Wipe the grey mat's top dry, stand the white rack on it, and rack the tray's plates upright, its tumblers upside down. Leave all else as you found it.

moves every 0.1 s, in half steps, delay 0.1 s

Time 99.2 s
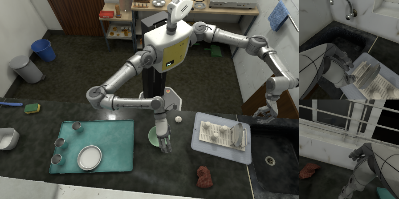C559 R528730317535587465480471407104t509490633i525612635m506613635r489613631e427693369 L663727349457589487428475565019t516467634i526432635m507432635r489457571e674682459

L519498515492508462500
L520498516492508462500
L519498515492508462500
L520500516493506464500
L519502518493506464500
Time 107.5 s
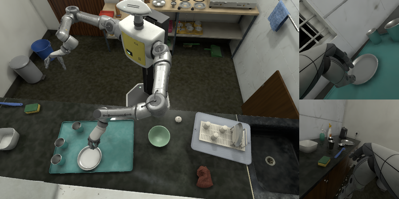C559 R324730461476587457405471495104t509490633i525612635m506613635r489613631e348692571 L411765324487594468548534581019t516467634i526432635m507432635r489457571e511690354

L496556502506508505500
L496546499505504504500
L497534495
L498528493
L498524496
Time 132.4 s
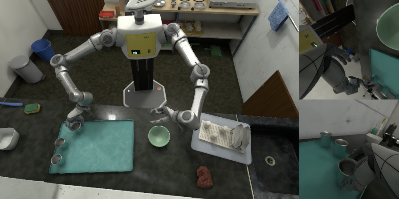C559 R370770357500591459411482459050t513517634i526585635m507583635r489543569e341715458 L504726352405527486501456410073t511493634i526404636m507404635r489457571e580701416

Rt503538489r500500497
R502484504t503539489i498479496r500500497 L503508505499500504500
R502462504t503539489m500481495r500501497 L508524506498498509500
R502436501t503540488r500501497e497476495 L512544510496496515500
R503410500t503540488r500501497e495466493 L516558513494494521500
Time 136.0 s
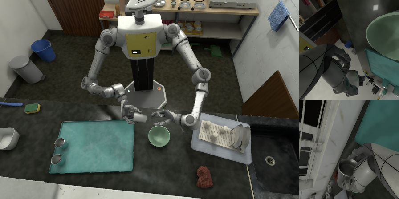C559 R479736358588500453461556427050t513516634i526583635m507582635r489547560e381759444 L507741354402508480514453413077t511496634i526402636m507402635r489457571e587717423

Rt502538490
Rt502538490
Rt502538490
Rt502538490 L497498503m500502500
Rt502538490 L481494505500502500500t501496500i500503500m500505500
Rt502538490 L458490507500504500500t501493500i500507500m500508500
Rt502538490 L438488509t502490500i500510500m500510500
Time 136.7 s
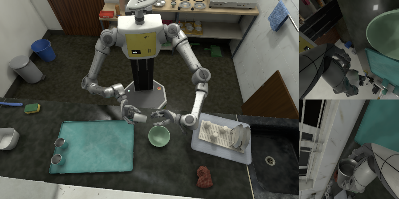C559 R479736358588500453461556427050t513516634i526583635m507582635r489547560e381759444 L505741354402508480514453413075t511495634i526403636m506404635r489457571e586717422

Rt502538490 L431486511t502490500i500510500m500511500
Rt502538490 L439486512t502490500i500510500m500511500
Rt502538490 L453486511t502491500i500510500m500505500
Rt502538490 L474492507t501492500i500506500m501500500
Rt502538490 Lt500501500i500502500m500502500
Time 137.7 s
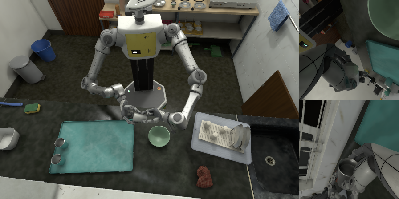C559 R479736357588500453461556427050t513517634i526583635m507582635r489547560e381759444 L489738356402509482512453413044t514480634i526422635m507418635r489457569e580717419

Rt501538490m499483495 Lt504462488r500500497
Rt501529494i498486498m499487497 Lt503464489i497519495m499521494r500500497
Rt500510499i499495500m500495499 Lt503467491i497517496m500520495r500499497
Rt500499500i500501500m501500500 L500496503500500500500t503469492i498516496m500518495r500499497
Rm500501500 Lt502471493i498515497m500517495r500499497
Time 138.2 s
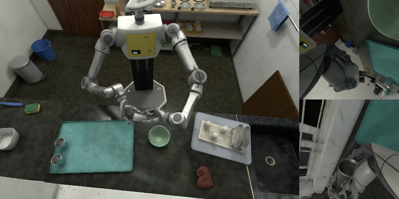C559 R479736357588500453461556427051t513516634i526584635m507582635r489547560e381759444 L489738356402509482512453413044t514480634i526422635m507418635r489456564e580717419

Ri500501500 Lt502473493i498514497r500499498
Rt500500499m500501500 Lt502474494i498513497m499516496
Rt500498500i500502500m500503500 Lt502475494m499515496r500498499
Rt499493500i500506500m500507500r500499503 Lt502474494m499516496
Rt499493500i499511500m500509500r500499505 Lt502473494
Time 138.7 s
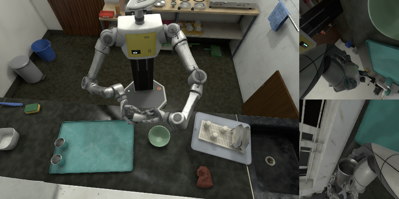C559 R479736358588500453461556427056t513514633i526586636m507585635r489547560e381759444 L489738356402509482512453413045t513480634i526421636m507418636r489454561e580716419

Rt499494500m500508500r500499506 Lt502472493i498514497m500517495
Rt500498500i500504500m500504500r500499506 Lt503471493i498515497
Ri500499500r500499505 Lt502471493
R497496503r500498504 L503500503t503470493
R479494506 L521502499t503471493
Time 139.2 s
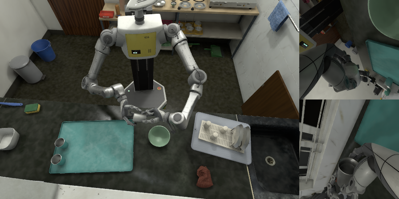C559 R479736358588500453461556427072t511507634i526596636m507595635r489545569e381759444 L489738356402509482512453413045t513481634i526422636m507418636r489453560e580716419

R457490509i500499500 L545504498500500497500t502471493
R430488510500502503500 L571502501499502486500t502472493i498514497
R411488508504504508500 L587496504499504473500t502472493
R402496497509506518500 L598492503497506466500t502472493m499516495
R399506488513508526500 L601490505498506462500t502472493
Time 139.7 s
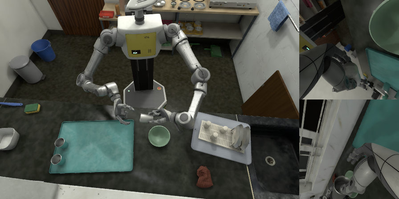C559 R466734359587502451458555428071t511507634i525595636m507595635r489543571e370754449 L502739356403518483507452413045t513481634i526422636m507418636r489453560e586712421

R399512482513510531500 L603492504496506461500t502472493
R400512480515512533500 L603492504496504461500t502472493
R400512480516512534500 L601490505496504461500t502472493
R401512479516512534500 L600490507497506459500t502471493
R401512479516512534500 L600492507497506459500t502471493
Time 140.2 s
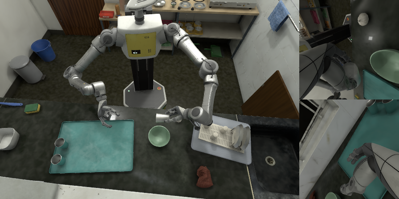C559 R439738353578531446438550439071t511507634i526595636m507595635r489543571e354736451 L529739357414548486486450414045t513481634i526422636m507418636r489453560e595697423

R403514480516512534500 L600492507497506459500t502472493
R403514480513512534500e483456496 L601492505497506459500t502472493
R403514480513512534500e487460494 L600492504497504459500t502472493
R401514479516512534500e492466491 L599492506497504459500t502471493
R401512479516514534500e496466486 L599494508496506461500t502471493
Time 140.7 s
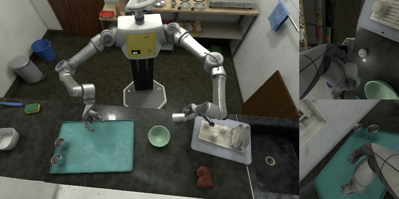C559 R412744347559559445420535452071t511507634i526595636m507595635r489543571e347723451 L556739358435575488466457416045t513481634i526422636m507418636r489453560e599685426

R403514480515514533500 L600494507496506461500t502472493
R406514480515512533500 L600494507497506459500t502472493
R406516480516512534500 L599494506497504459500t502472493
R404516479515512535500 L596496506497504459500t502472493m500517495e496470502
R402514477513512534500 L599496506497504459500t502471493
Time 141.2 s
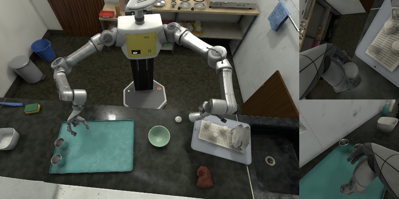C559 R386749341533580450408516465071t511507634i526595636m507595635r489543571e346714449 L583738360463592488449470419045t513481634i526422636m507418636r489453560e601676429

R405514477513512534500 L597496507497506459500t502471493
R408516480515512533500 L595496507496506461500t502472493i499514497
R416516480513512531500 L589496505496506463500t502472493
R433512484510510526500 L573498505497504469500t502472493
R450510488508508519500e518510478 L553498505498502477500t502472493m499516495
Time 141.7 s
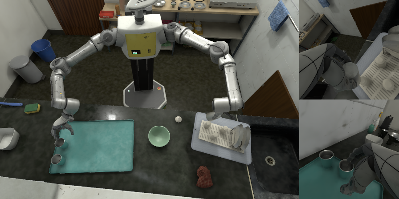C559 R360754335503591459404492475071t511507634i526595636m507595635r489543571e348710443 L609738361495599487438487422044t513481634i526422636m507418636r489453560e603670431

R474504494 L529498503499502486500t502473494i498513497
Lt502473494
R502498501499500502500 L500498503t502473494
Lt502473493
R502500501 L504498501t502472493
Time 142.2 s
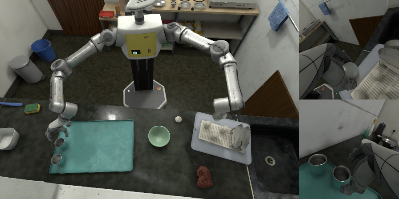C559 R353755333494592462404484478071t511507634i526595636m507595635r489543571e350710441 L616738361506599486436494423045t513481634i526422636m507418636r489453560e604669432

R494506492497496500500 L516502490493498497500t502471493
R487514484496494502500 L532508477486498491500t502470492i498514496m500517494
R485528480495494503500 L549512462479498485500t502470492
R488540483 L559520453473498483500t502469492
R494544492497498500500 L551540459476498485500t503467491i498515496m499518494
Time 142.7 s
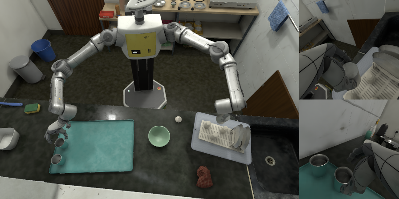C559 R351759330494591460405483475071t511507634i526595636m507595635r489543571e350712441 L622740356512597478437491423044t513481634i526422635m507419635r489453560e603671431

R498542499 L536558472483500489500t503465490i498516496m499519494
R500536500 L520570488491500492500t503466490
R502530501 L507574498t503466490
R502518501 L500570503t503467491m499518494
R500506503 L499562504t503468492i498515497
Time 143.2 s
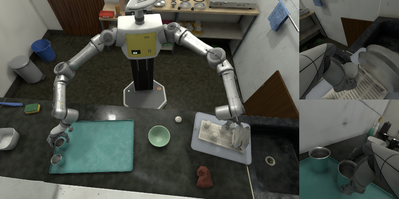C559 R350770328494591459405482475071t511507634i526595636m507595635r489543571e352717440 L631755349520592467436487424044t513481634i526422635m507419635r489453560e602680428

L499548504t503469492i498514497
L499534504t503470492m500517495
L500518503t502471493i498513497m500516495
Lt502472493
Lt502472493
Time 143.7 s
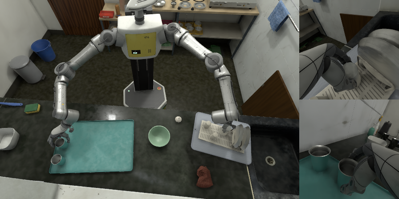C559 R350771328494591459405482475071t511507634i526595636m507595635r489543571e352717440 L631766349520592466436487424044t513481634i526422635m507419635r489453560e600687427

Lt502473493
Lt502473493
Lt502471493i499513497
Lt503468492i499514497m499517495
Rt500501500m500499500 Lt502471493i499513497m499516495
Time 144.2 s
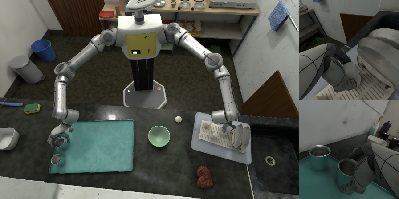C559 R350771328494591459405482475071t511507634i526595636m507595635r489543571e353717440 L631766349520592466436487424045t513481634i526422635m507419635r489453560e600687427

Rt501505500i500497500m500496500 Lt501487498i499506499m500507498
Rt501508500i500493500m500492500 Lt500501500i499500500m501500500
Rt502510500i500490500m500490500 Li499499500
Rt502511501i500489500m500489500 Li500499500m500499500
Rt502510501i500490500m500495500 Lt500499500i500499500
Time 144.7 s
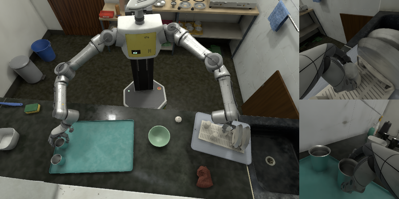C559 R350771328494591459405482475057t513514634i525588636m507587635r489543571e353717440 L631766349520592466436487424048t513483634i526421636m507418636r489453560e600687427

Rt500508499i500497499m499496499 Lt500501500i500498500m500498500
Rt502523495i499491498m499490497r500501497 Lt499504500i500493500m500494500r500501502
Rt503537490i498484497m499484495r500500497 Lt499507500i500490500m500492500r500502505
Rt503538489i498482496m500482494r500500497 Lt499508500i500489500m500490500r500503507
Rt504539489i498478496m500479494r500500497 Lt499506500i500492500r500502507
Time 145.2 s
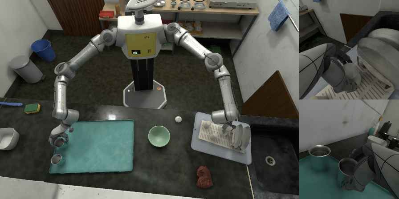C559 R350771328494591459405482475050t513518634i526585635m506584635r489544569e353717440 L631766349520592466436487424058t512487634i526414636m507412636r489455563e600687427

Rt503538489r500500497 Li500495500m500497500r500501505
Rt503539488i497479496r500500497 Lr500500503
R500482503t504540488i497480496m499481494r500501497 L499484504r500500502
R500458503t504540488r500501497 L498462506
R500426503t504540488r500501497 L492436506500500503500
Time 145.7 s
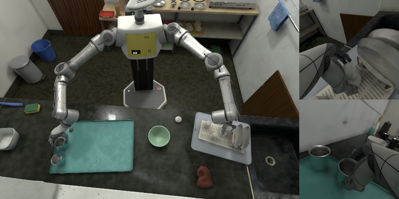C559 R350770328494591459405482475049t513517634i526583635m507583635r489544564e352717440 L631766349520592466436487424072t511493634i526405636m507405636r489457571e601687427

R503404503t504539488r500501498 L485416506501500506500
R519400502502500494500t503539488e500466487 L470408502498500512500
R543410501506502487500t503539488r500502499 L453412498497500516500
R571438501509504476500t503539489m500481495 L440420495499500520500
R592468500512506469500t503539489 L433424494499500523500
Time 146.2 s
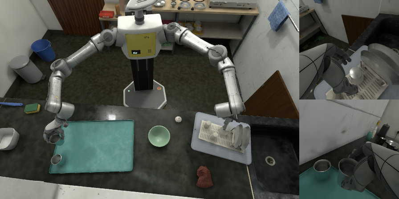C559 R353749329498592460404487475049t513517634i526583635m506583635r489546561e351708439 L624746349514593465437481424072t511493634i526405636m507405636r489457571e603675430

R605490501515506466500t503538489 L424438495500502526500
R607494502515506463500t503538489i497481496m500482494 L415452493499502527500
R608494503515506463500t503537490i497482497m500482495e548518454 L408470492499502530500
R606494503515506463500t503536490m500483495e551520454 L403482493499502533500
R606496503515506463500t503536490e552518455 L403492493498502534500
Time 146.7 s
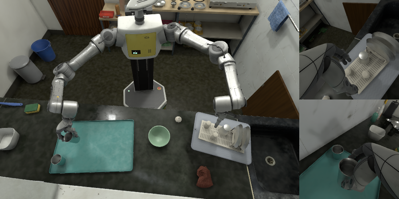C559 R380744329524593471404519481049t513517634i526584635m506583635r489547560e359708429 L603731346493593464442467425072t511493634i526405636m507405636r489457571e601669430

R606496503515506463500t502536490e554514456 L401500492498500534500
R607496505515506463500t502536490e555514457 L401502492498500534500
R607496502513506465500t502536490e557520461 L401504492498502534500
R606496503513506465500t502536490 L401502492496502533500
R606498503516506464500t502536490 L401502492496502533500
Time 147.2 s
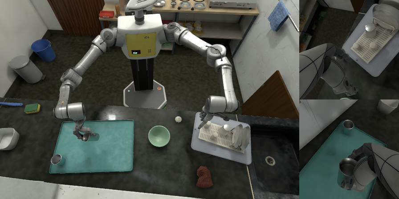C559 R409744330551584481414551491050t513517634i526584635m506583635r489547560e372713420 L576730343466586463454450427072t511493634i526405636m507405636r489457571e598673426

R606496503515506463500t502536490e551504469 L400504493498502534500e475526480
R607498505515506463500t502536490 L398504492498502534500
R606498506513506465500t502536490 L403504493496502533500
R606498506513506465500t502536490 L405504493498502532500
R606498503513506465500t502536490 L421504495499500527500
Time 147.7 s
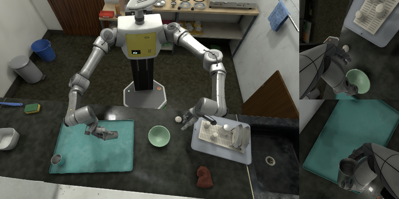C559 R438743331575565488434575504050t513517634i526584635m506583635r489547560e385717413 L549730340442572461469437429072t511493634i526405636m507405636r489457571e593679423

R607498505513506462500t502536490 L440504498499500520500
R606500506513506462500t502536490 L466502501498500512500
R607500507515506463500t502536490e570534487 L486500501
R607498507513506465500t501536490e573536490
R609500506513506465500t501536490 L502498504499500502500
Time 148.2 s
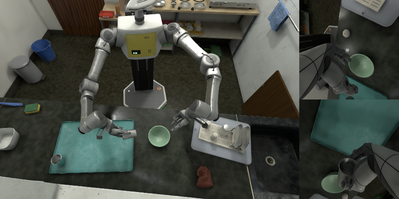C559 R466742332591540490462591518050t513517634i526584635m506583635r489547560e400725409 L535731338432562461479433429072t511493634i526405636m507405636r489457571e591683421

R607500505513508465500t501536490
R607500505513508462500t501536490 L500498503
R606500506512508463500t501536490
R602502508512506466500t501536490
R586500508511506470500t501536490
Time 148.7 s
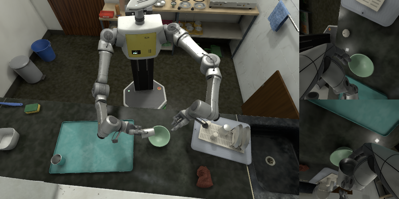C559 R495741333599510487494595532050t513517634i526584635m506583635r489547560e417734410 L536731338432562461479432429072t511493634i526405636m507405636r489457571e591684421

R565500506509504476500t501536490m501483495
R537498505504502485500t501536490
Rt501536489e523500501
Rt501536490
R497498503t501537489
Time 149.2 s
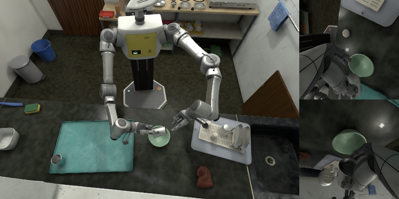C559 R510741334599494485511592538050t513517634i526584635m507583635r489547560e427738411 L536731338432562461479432429072t511493634i526405636m507405636r489457571e591684421

Rt501538489i497481496m499482495
Rt501538489
Rt501538489 L497498503
R496496502t501538489
Rt501538489
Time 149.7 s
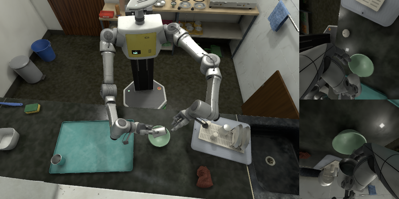C559 R510741334599494485511592538050t513517634i525584635m507583635r489547560e428738411 L536731338432562461479432429072t511493634i526405636m507405636r489457571e591684421

Rt501538489
Rt501538488 L497498503
Rt501538488
Rt501539488i498480496 L493500502502502501500t500498500i500501500m500503500
Rt501539488 L477508497502504504500t501494500i500505500m500506500
R497498503t501539488 L458518494502506504500t501491500i500508500m500509500
Rt500538489 L439524492502506504500t502490500i500510500m500510500
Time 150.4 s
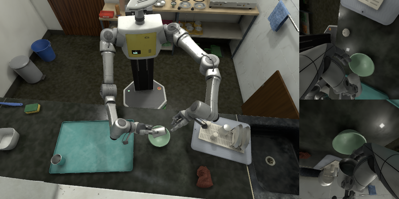C559 R510741334599494485511592538049t513517634i526584635m507583635r489547560e427738411 L534731338431561462479432429067t512491634i526407636m507408636r489457571e589685420

Rt500538489 L434524493500504503500t502489500i500511500m500511500
Rt500538489 L438520496t502490500i500507500m500506500
Rt500538489i497481496 L456512500t500498500i500505500m500505500
Rt500538489 L476504501m500503499
Rt500538489 L490500502t501483497i499509498m499511497r500500498
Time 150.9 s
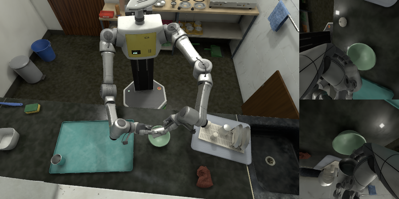C559 R509741334599494485511592538049t513517634i526584635m507583635r489547560e427738411 L520737335428560465478433429046t513481634i526419636m507418636r489457571e580689415

Rt500538489 Lt503468491i498515496m499517494r500500497
Rt500538489 Lt504461488i498518495m499521493r500500497
Rt500538489m501482495 Lt504462488r500500497
Rt500538489 Lt504462488i498519495m499522493r500500497
Rt500538489 Lt504464489i498518496m499521493r500500497
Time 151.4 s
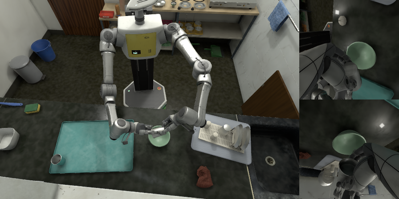C559 R509741334599494485511592538050t513517634i525584635m507583635r489547560e427738411 L519737335428560465479432429043t514480634i526421635m507419635r489457568e579689415

Rt500538489 Lt503466490i498517496m499520494r500499497
Rt499526494i498487498m500488497 Lt502471492i498514497m500517495r500499497
Rt500506500i500497500m500497500 Lt502474493i498513497m500516495r500499497
Rt500499500i500501500m500501500 Lt502476495i498512498m500515496r500499497
Lt502476495
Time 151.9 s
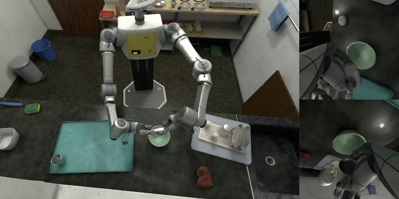C559 R509741334599494485511592538052t513516634i526584636m507583636r489547560e427738411 L519737335428560464479432430044t514480634i526421635m507419636r489455562e579689415

Ri499501500m500501500 Lt502475495m499515496r500499499
Rt500500499 L499498504t502475495i498511498m499514496r500499499
Rt500497500i500504500m500504500 Lt502474494
Rt499493500i500508500m500508500r500498504 Lt502474494
Rt499492500i500510500m500510500r500497507 Lt503474494
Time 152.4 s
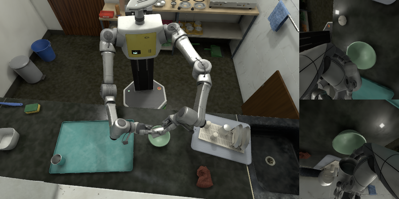C559 R509741334599494485511592538058t512513634i525588635m507587636r489547560e427738411 L519737335428560465478433429044t513481634i526422636m507420636r489454560e579689415

Rt499494500i500507500r500497507 Lt503472493i498512497m499515495
Rt500498500i500502500m499503500r500499506 Lt503472493
Ri500499500r500500504 Lt503472493i499513497
R492500504r500500503 L505496504t503470492m500516495
R473506501 L523490506t503470492
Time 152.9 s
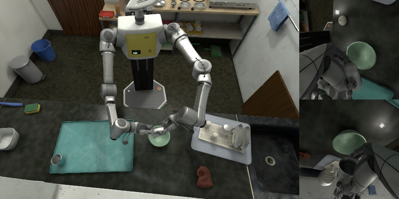C559 R509741334599494485511592538072t511507634i525595636m507595636r489544570e427738411 L519737335428560465478433429044t513481634i526422635m506420635r489454560e579689415

R450514498499500502500 L546484509501502496500t503470492i498513497
R424520495498500506500 L568482514503504484500t503471493
R407518494494498511500 L582484520504506473500t503472493
R396510488489494520500 L588484522507508467500t502472493
R396504485486492530500 L589486524509508464500t502473494i499512498m500515496
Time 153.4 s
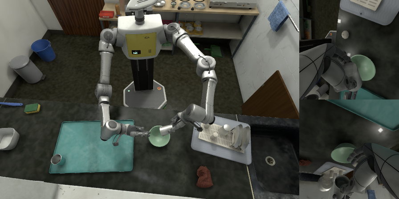C559 R492745332599499486506593535072t511507634i525595636m506595636r489544571e419738412 L535735338436570468468438429044t513481634i526422635m507420635r489454560e584684417

R399500485485492534500 L591488525509508461500t502474494
R398500486484492536500e456454487 L591488525507508462500t502474494m500514496
R399498488482492535500 L591488525507510462500t502475494i498511497m499514496
R400498486482492535500 L591488525509510461500t502476494
R400500486484492536500 L589490524509508461500t502477495
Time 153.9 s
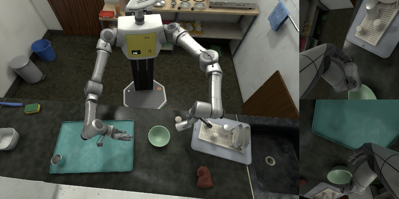C559 R466747327596527491475595520072t511507634i525595636m506595636r489544571e404728410 L559733344459589478445457428044t513480634i526422635m507419636r489454560e587675420

R400500486484492536500 L591490525507508462500t502474494
R402500487484492536500 L591490525507508462500t503469492i498514497m500517495
R402500487484492536500 L591490525509508461500t503468492
R403500486482494535500 L591490525509508461500t503468492
R403500486482494535500 L589492524507510462500t503469492
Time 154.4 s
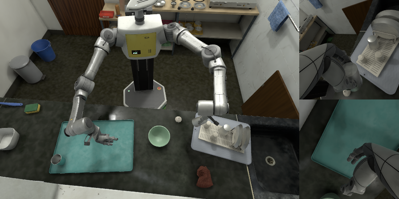C559 R439749323584554492446584504072t511507634i525595636m506595636r489544571e392718410 L584731351489599487430483431044t513480634i526422635m507420636r489454560e589668422

R404502489484492536500e474476507 L586492524506510464500t503470492m499516495
R404500489484492536500e477480507 L579492523507508467500t503471492i499513497
R405502490483492533500 L562494519506506471500t503471493
R404504489482494535500 L544496513504504480500t503472493
R404504489482494535500 L522496508502502488500t502472493
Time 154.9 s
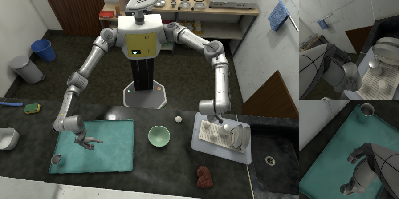C559 R413751318565575487424564487072t511507634i525595636m506595636r489544571e382712413 L604730356516598493424508436044t513480634i526422635m507420636r489454560e592664425

R404502489484492536500 Lt502473493i498512497m500515495
R404502489484492536500 Lt502473494i498512498
R405502487482492535500 Lt502473494
R406504488482492535500e476502519 Lt502473494m499515496
R406504488482494535500 Lt502474494m499514496
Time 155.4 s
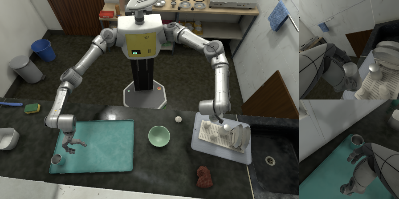C559 R387753314540589478410534473072t511507634i525595636m506595636r489544571e373708418 L606730356519598493424511436044t513481634i526422636m507420636r489454560e593664426

R405504490482494535500 Lt502474494i498511498
R408504490482492535500 Lt502475494
R409506491483492533500 Lt502474494
R417506491483494530500 Lt502473494
R434504493485496524500 Lt502473493i499512497
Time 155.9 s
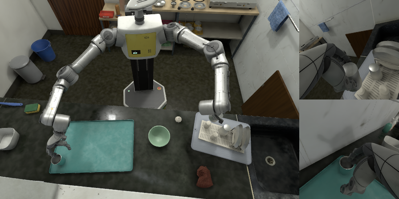C559 R361755310515593467407502464072t511507634i525595636m506595636r489544571e365708423 L606730356519598493424511436044t513481634i525422636m507420636r489454560e593664425

R454500496489498517500 Lt502473493
R480500499 Lt502473493
R496498502497500503500 Lt503471493m500515495
Lt503470492i498513497m500516495
Lt503470492
